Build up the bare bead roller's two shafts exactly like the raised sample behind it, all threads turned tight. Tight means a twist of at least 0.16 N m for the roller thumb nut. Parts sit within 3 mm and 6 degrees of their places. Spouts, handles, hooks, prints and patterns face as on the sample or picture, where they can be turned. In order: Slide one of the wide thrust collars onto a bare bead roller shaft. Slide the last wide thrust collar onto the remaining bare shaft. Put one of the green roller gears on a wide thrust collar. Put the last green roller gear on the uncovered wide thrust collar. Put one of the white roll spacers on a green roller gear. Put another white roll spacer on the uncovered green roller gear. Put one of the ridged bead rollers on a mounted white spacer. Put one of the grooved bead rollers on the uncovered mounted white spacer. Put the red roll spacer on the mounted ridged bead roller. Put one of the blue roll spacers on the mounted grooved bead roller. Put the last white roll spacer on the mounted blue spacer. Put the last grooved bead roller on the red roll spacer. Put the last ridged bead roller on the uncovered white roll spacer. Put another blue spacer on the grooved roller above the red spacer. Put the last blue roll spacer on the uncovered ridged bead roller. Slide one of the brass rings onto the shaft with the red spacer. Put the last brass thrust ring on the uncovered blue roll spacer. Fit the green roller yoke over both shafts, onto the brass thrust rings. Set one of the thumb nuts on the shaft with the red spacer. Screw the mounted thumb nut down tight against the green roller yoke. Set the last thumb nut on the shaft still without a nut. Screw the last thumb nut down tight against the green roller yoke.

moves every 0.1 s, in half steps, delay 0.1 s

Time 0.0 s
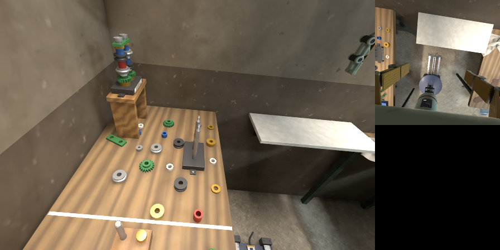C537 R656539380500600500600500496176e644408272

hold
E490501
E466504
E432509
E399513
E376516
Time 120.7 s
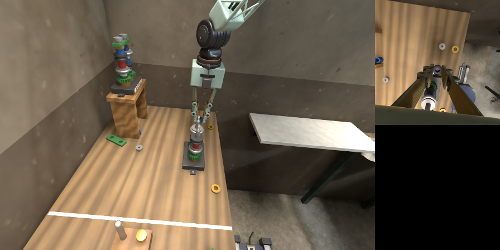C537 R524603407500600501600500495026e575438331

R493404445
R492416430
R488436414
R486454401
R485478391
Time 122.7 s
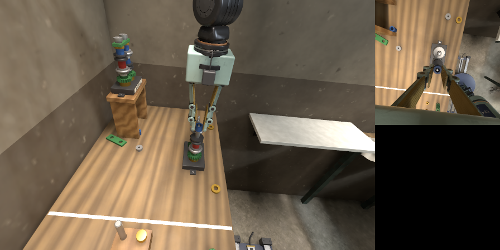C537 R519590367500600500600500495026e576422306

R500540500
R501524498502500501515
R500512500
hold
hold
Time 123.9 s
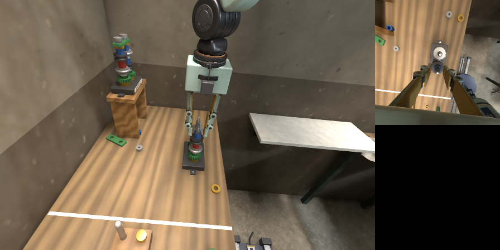C537 R519591367500600501600500495041e577421304

R476422518499500506500
R448446537498500511500
R427478550498498515500
R419498555500498521500
R417506558501500522500
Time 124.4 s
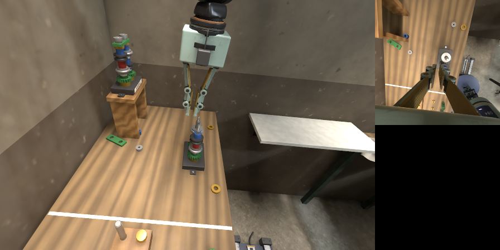C537 R507576375491600500600509496000e577422306

R416508560503500523500
R416510560504500525500
R416514560503500527500
R417524558503502527500
R420534558503502527500
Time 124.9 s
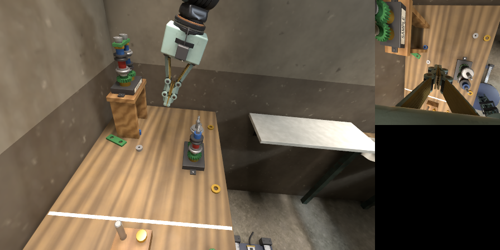C537 R486578391473596500596527496000e571431317

R425548553503500530500
R431560550503500530500
R442574545503502530500
R451584536503502530500
R461594528504502528500
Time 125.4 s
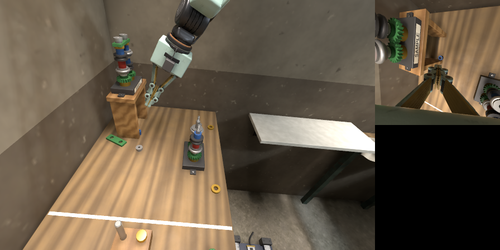C537 R468593403453588501588547496000e563445332

R466598522505502524500
R462598517503502518500
R459592511502500513500
R464570507
R475546504
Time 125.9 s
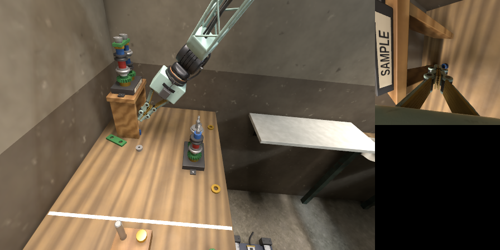C537 R457617407440580501580560497000e555462344

R487520502
R496510500502502501500
hold
hold
R490514501
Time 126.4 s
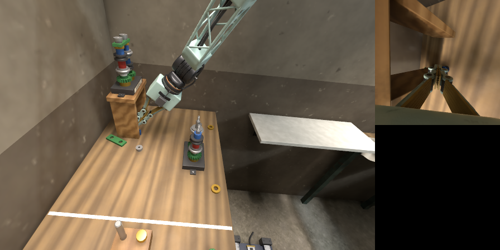C537 R455621408440580503580560497000e553464345

R480526502
R476534502
R478530501
R480524502
R484522500
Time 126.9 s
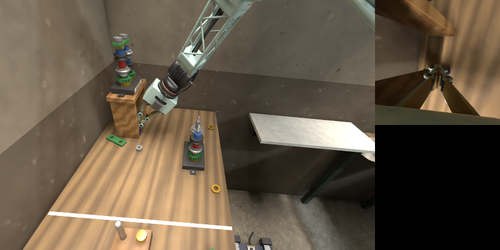C537 R450628408440580502580560497000e549471347

R498514499
R512504500
R528498500
R538500499
R545500498
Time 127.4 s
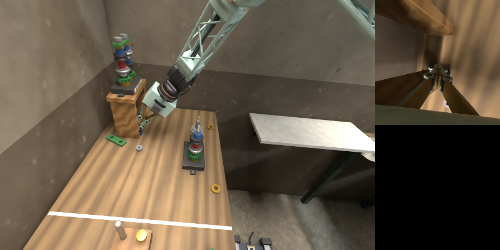C537 R452630408440580503580561497000e550470348

R550500497
R552500498
R552500498
R546502497
R539502497
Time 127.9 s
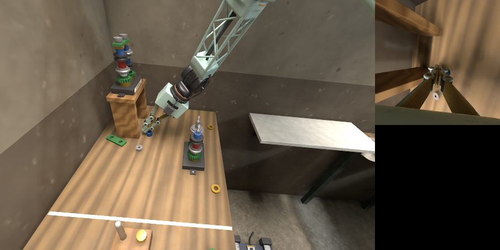C537 R465630407439579503579561497000e557466349

R524502498
hold
R498500499
hold
R500498500
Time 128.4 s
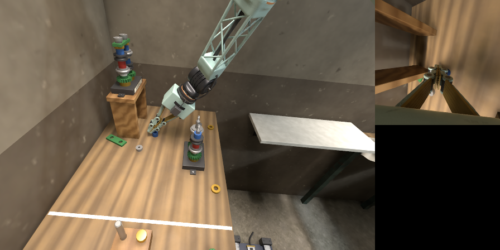C537 R469630407439579503579561497000e559465350

R500490500499496497500
R500480500499488495500
R502476501499480490500
R504480500501474487540
R504484500503470483540
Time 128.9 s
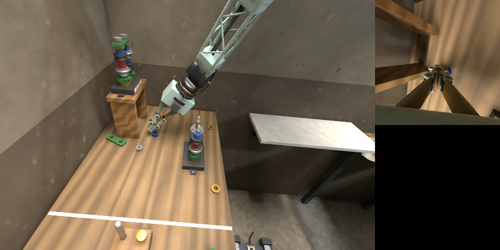C537 R470626407444582497582557505000e560464349

R504488500502466480540
R503490502502466480537
R506492501504466481500
R504492500507466483500
R504494500507466483500
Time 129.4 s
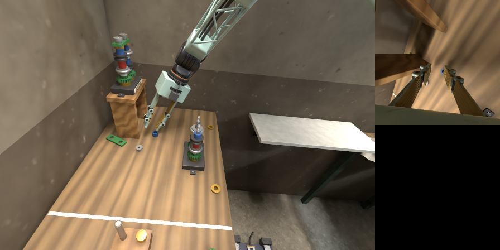C537 R471623407461591485585542533046e556467349

R504496498507466483500
R504496498510466483500
R502496497512468484500
R502494497511468485500
R503496495513466486500
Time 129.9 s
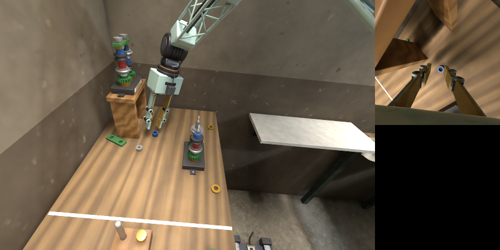C537 R472621407479596484575526561046e549470347

R505496496513466486500
R506496494515466486500
R506496494514466487500
R504496493516468488500
R506496494518468489500
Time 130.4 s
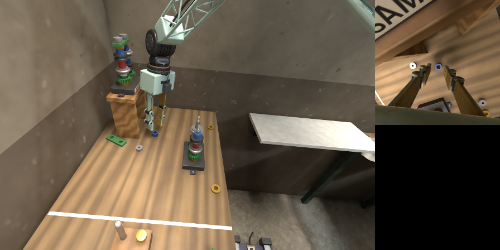C537 R474620406494599491554511584046e544469341

R504496493514474492500
R502496497510482494500
R503500499505490496500
hold
hold
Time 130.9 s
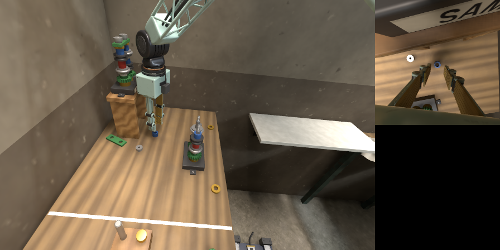C537 R475620405500600500538500592046e542466336

hold
R500512500
R501526498
R501546498
R501554498
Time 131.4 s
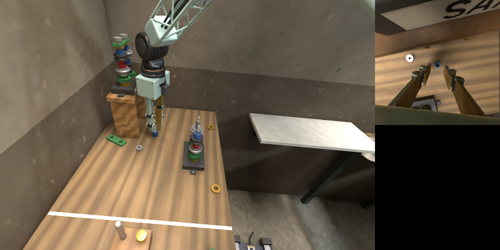C537 R475623405500600500538500592046e540469338

R500546500
R500530500
R501514498
hold
hold
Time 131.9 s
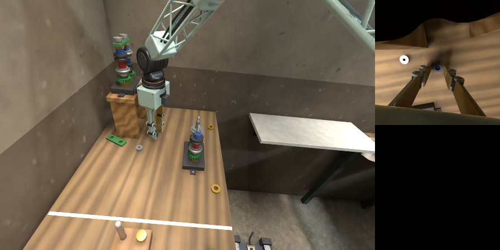C537 R475632404501600500538500592046e539473339

R499498502502500501468
hold
hold
hold
hold
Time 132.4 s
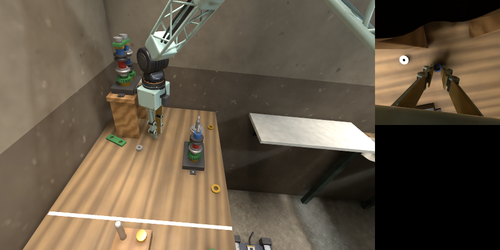C537 R475632405500600501538499592025e539472339

hold
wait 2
R501484498
R504464498497502501500
R513436494497510501500
R523422488498520499500
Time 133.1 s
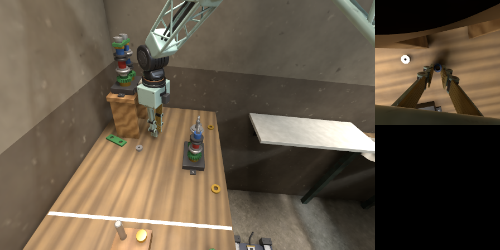C537 R475627404500600500540500592025e541468337

R534422478500530500500
R540434475498534499500
R545446475497536498500
R544446477498536496500
R544446477498536496500
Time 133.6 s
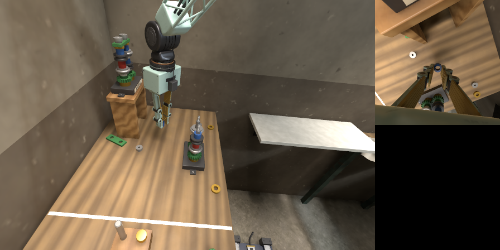C537 R485609399499600500564501577025e552451329

R542446476499536497500
R544446477498536499500
R545444475497536498500
R545444475497536498500
R543446474497536498500
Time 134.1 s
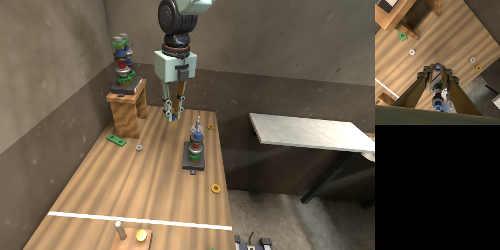C537 R497594392499600501586501551025e563437321

R545448475498536496500
R545452475498536496500
R546460473498536499500
R548466473498536499500
R553474473498536499500
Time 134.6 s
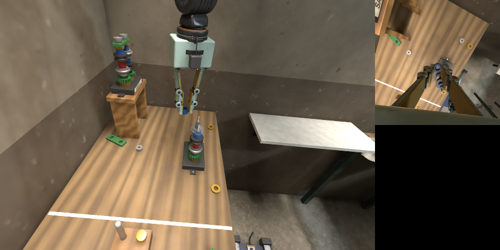C537 R509582385499600501598501519025e574426312

R551484472497534498500
R541494478498526496500
R528500484499516497500
R513500494499508497500
R504500498
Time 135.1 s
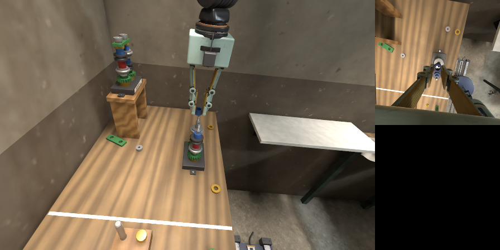C537 R520579379499600501600501496025e580421307

hold
hold
R500512500
R500528500
R499540502
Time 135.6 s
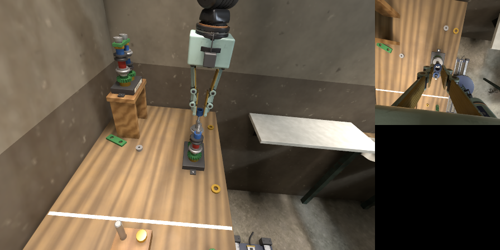C537 R520581379500600500600500495025e578423309

R499544502
R500548500
R500550500
R501540498
R500526500500500500516
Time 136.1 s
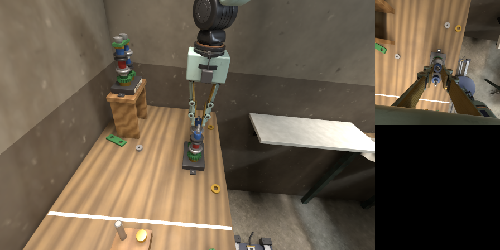C537 R520593379500600500600500495025e574427314

R500512500
hold
hold
hold
hold
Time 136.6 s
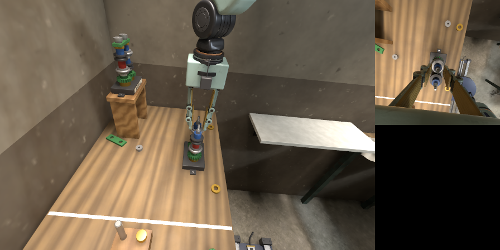C537 R520596379500600500600500495041e573428315

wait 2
R500482500
R500458500
R500426500
R503412506500500500503
R516432532
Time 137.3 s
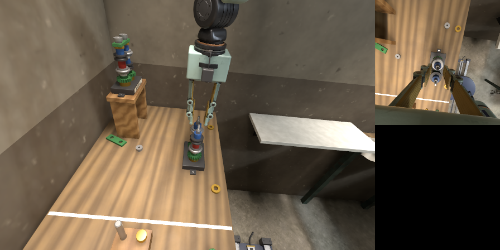C537 R519585379500600500600500495041e578423309

R532472560
R540520582
R545548582
R541566580
R537574575
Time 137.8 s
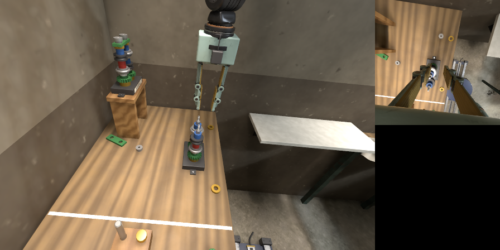C537 R528585396499600499600500495044e581429322

R538580571
R537584568
R536584565
R534586564
R533586563
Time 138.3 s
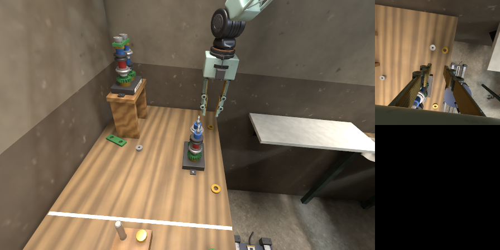C537 R538605414500600498600500495044e581443341

R532582560
R526564547
R518544533
R510522515
R503508506
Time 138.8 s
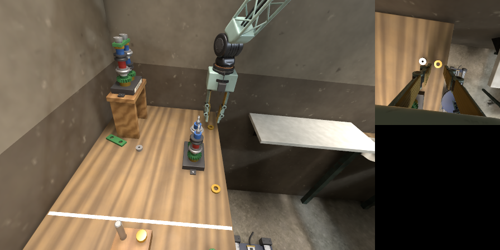C537 R544622426500600499600500495044e581454353

hold
hold
R498524499
R498546499
R497556501
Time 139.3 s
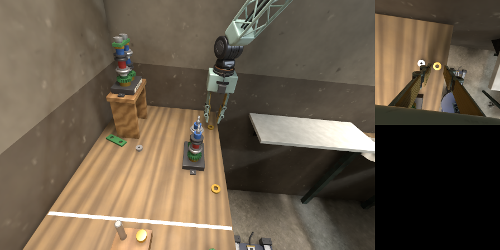C537 R544625427500600500600500495044e580456354

R500544500
R500524500
R500510500
hold
R500498500500500500476
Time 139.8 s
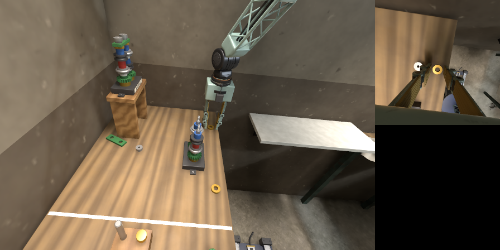C537 R544633427500600500600500495044e579460357

hold
hold
hold
hold
hold
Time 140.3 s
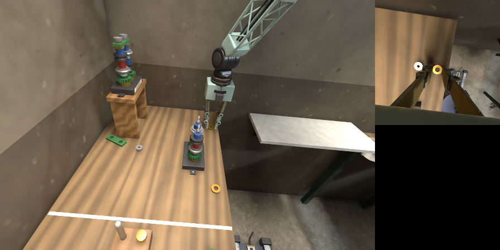C537 R544633427500600500600500495030e579460357

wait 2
R499480497
R499456495
R493424484
R488406472
R481396457
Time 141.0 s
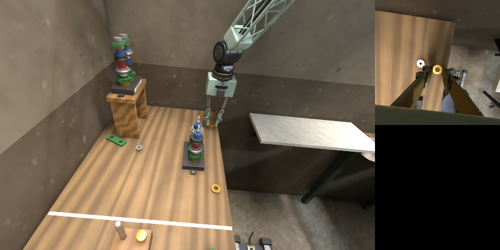C537 R543622425499600501600501495030e581450349

R477400447
R476404442
R476402442
R476404442
R472410437
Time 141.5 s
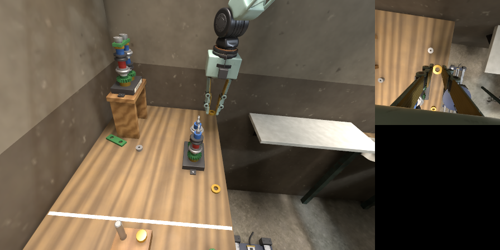C537 R537595410500600502600500495030e583433329

R469422426
R463438413
R459464404
R456484398
R455500395
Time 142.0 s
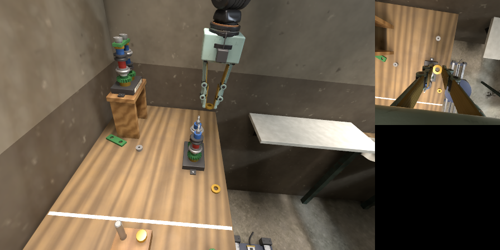C537 R528579388500600502600500495030e583422310

R457506399
R467508418
R478506443
R488504472
hold
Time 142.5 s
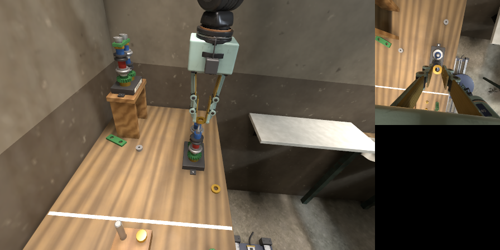C537 R519580367500600501600500495030e580418301

hold
hold
R497516501
R497530501
R499544502
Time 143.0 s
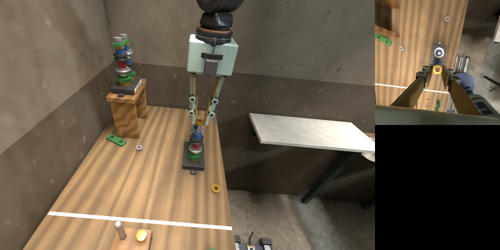C537 R519582367500600500600500495030e578420303

R502544501
R500538500
R500526500502500501516
R500512500
hold
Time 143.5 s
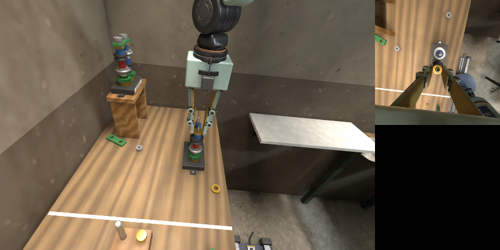C537 R519592368500600500600500495030e575423307

hold
hold
hold
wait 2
R500482500
R501462498
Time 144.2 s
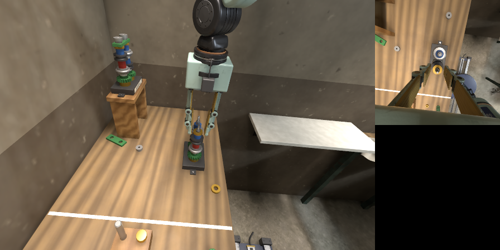C537 R519592368500600500600500495046e576422306

R503432495
R506422490498500499505
R522460466
R537516445496500500500
R541560438496500500500
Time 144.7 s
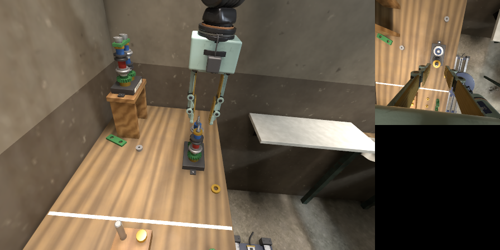C537 R522579363500600500600500495051e583416298

R540574443496500500500
R536584447494500499500
R533586452
R531588455496500500500
R531588455496500500500
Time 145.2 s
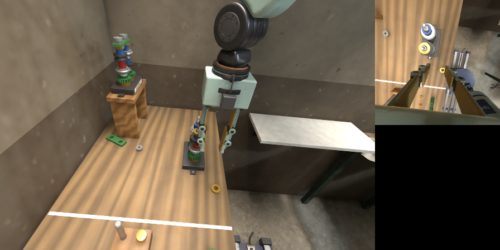C537 R532600348500600497600500495051e578420302

R530586457496500500500
R528582461496500500500
R523564469
R514542480497500501500
R507518488
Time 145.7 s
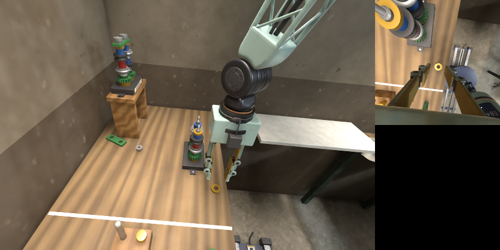C537 R539621338500600494600500495052e570428311

R502506497
hold
hold
R500522500
R499544497
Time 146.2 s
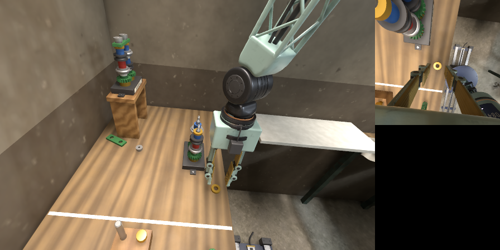C537 R539622337499600493600500495052e569429312

R499554497
R500544496
R501524498
hold
hold
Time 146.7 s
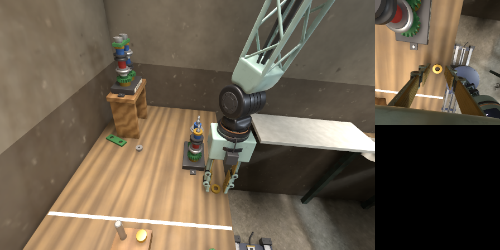C537 R539633337500600493600500495051e563435318

R500500500500500500468
hold
hold
hold
hold
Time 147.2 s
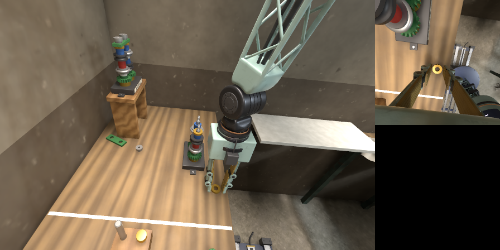C537 R539633337500600493600500495033e563435318

hold
hold
hold
R499480502
R500454504
R499422509
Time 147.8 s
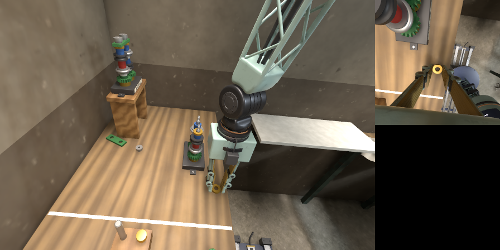C537 R539630337500600493600500495032e566432315

R495402516
R489392526
R484394539
R478400550
R474402557
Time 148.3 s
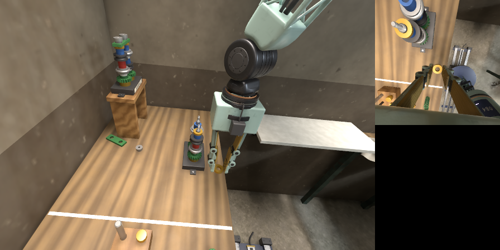C537 R537604344499600493600500495032e580419302

R469406561
R469410565
R467420573
R462438584
R456470595
